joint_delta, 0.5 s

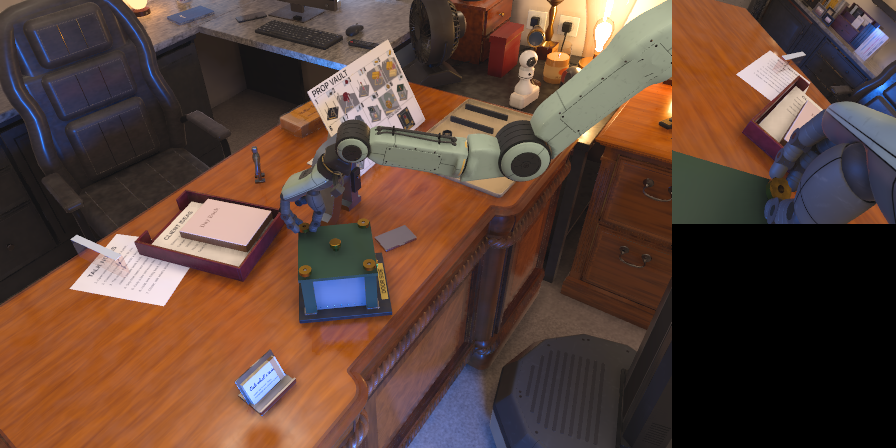R joints -20 35 68 -7 -65 12, 769 244 156, 1 1 -100, 99 15 1, 18, tips 19 39 148, 31 76 150, 8 75 149, -13 52 68. Torso joints 727. Base. Camera 243 1076 983, 36 -67 -65, -91 -41 -8

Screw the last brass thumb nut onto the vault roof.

R499524458495512502502t500499500i500501500m500501500r500499500 B500500500
